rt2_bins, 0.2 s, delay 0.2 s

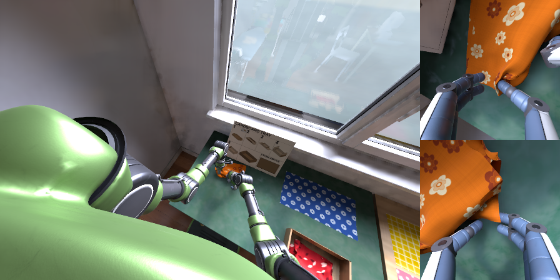R 432 34 22, -2 -3 -100, -49 -87 4, 24, tips 0 -21 144, 12 20 146, -12 19 146. L 495 160 51, 17 7 -98, -90 -40 -19, 22, tips 0 22 145, 12 -17 146, -12 -17 146. Base. Camera 98 33 1010, 50 25 -83, 45 -89 0

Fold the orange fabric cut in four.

0 124 113 138 127 129 143 187 128 128 128 128 128 128 128 128 128 128 128 128 128 128 128 186 128 128 128 128 128 128 128 128 128 128 128 128
